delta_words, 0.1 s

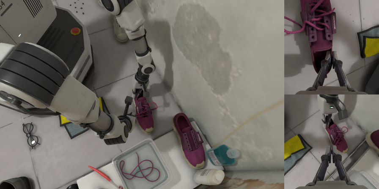R -7 753 230, 22 82 52, 96 -10 -25, 2. L 11 884 381, -21 93 -30, -95 -27 -15, 4. Camera 947, 5 91 40, 100 -5 0

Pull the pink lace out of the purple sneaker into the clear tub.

R left 10 up 2 near 2 tipaway 0 close 2 L right 0 tipaway 0 close 3
